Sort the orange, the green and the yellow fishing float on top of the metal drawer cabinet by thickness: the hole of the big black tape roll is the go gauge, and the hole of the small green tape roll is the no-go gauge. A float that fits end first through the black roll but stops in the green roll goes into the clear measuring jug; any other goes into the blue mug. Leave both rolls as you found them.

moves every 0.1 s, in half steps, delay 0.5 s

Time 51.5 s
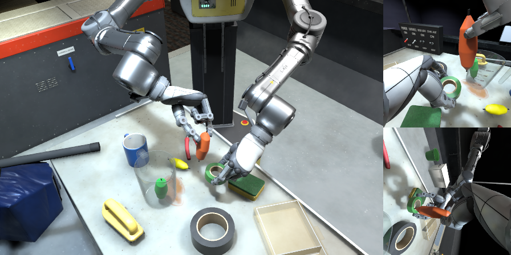C542 R494638393531572438588503547008t516534634i517568635m507547574r489544566e420607488 L511676391441580513527504596040t512489634i517414635m507452567r489454560e587616486

R443488501502558492500t498505499i500496499 L616500514502482492500
R454492503498550489500t498506499i500495499 L613500513502482492500
R467498504496538491500t498506499m500501499r500501499 L605502511502484492500
R481498503497526492500t498505499i501495499 L592500510502486492500
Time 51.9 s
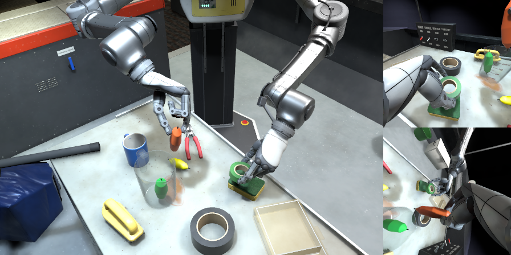C542 R480632391505580440599504513008t516534634i517568635m507547574r489544566e411599491 L529676392445583507518504598040t512489634i517414635m507452567r489454560e601611488

R488498503500514496500t498504499i501496499 L570500509500490493500
R495498503499506498500t499503499m500500501r500500501 L549500506500492496500
Rt499502499i500497499m500500502r500499502 L527500504e504494502
Rt499502499i500498499m500499503
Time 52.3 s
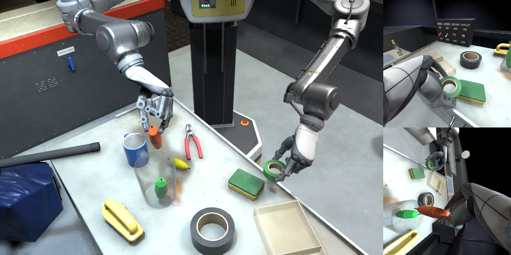C542 R468631391486581443596498474007t516534634i516568635m507547573r489544565e402597497 L553677394450586501505502600040t512489634i517414635m507452567r489454560e619607493

R501498502t499502500r500499502
Rt499502500m500500503r500500502
Rt499505499i500496499m500500501r500500501
Rt499505498
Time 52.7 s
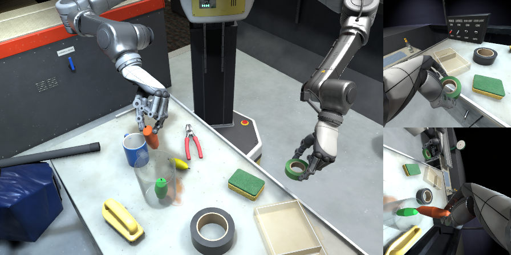C542 R465631391483581444593495465008t516534634i517568635m507548573r489545565e400599499 L567677394453588497497502600040t512489634i517414635m507452567r489454560e628607498

Rt499505498m500500498r500500499
Rt499504499r500500498 L497498502
Rt499504499
Rt499505499i501494499m500500499
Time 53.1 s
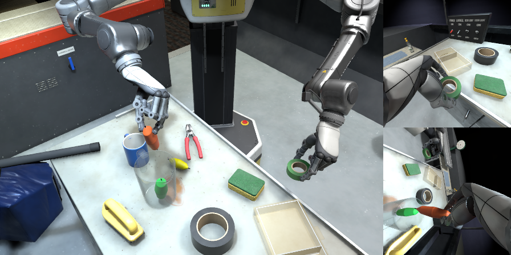C542 R465631391483581444593495465008t516533635i517568635m507547576r489544567e400599499 L567677394453588497497501600040t512489634i517414635m507452567r489454560e628606498

Rt499506499m500501498r500501498
Rt499505499
R502500503t499504499i501496499
R501510502t499504499r500500501
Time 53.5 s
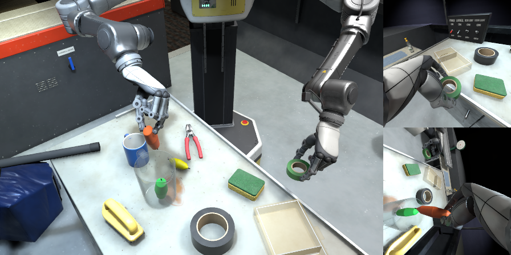C542 R465631391483581444593495465007t516534634i516568635m507547574r489544566e400599499 L567677394453588498497501600040t512489634i517414635m507452567r489454560e627606498

R499524503t498504499m500499501
R499546503t499504499i500497499
R501564502t499503499i500498499r500499501 L499498503
R499580503t499502499m500500502r500499501
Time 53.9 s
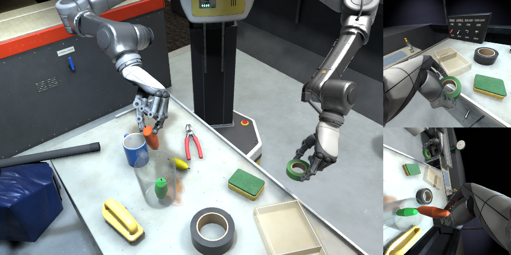C542 R465631391483581444593495465007t516534634i517568635m507548572r489545564e400599499 L567677394453588497497501600040t512489634i517414635m507452567r489454560e627606498

R499586503t500502500i500499500r500499502
R499584503t499504499i500496499m500500502
R502578503t499504499i500497499
R502562503t500501500i500499500m500500499r500500499
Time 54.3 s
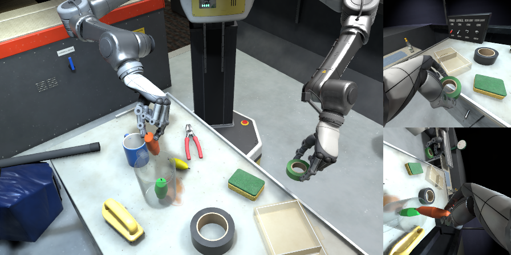C542 R465640391483581444593495465007t516534634i517568635m507547573r489545565e401604499 L567677394453588497497501600040t512489634i517414635m507452567r489454560e627606498

R502548503t500499500i501500500m500500499 L500498504
R501530502i500501500
R499516503t500498500
R499504503i500502500
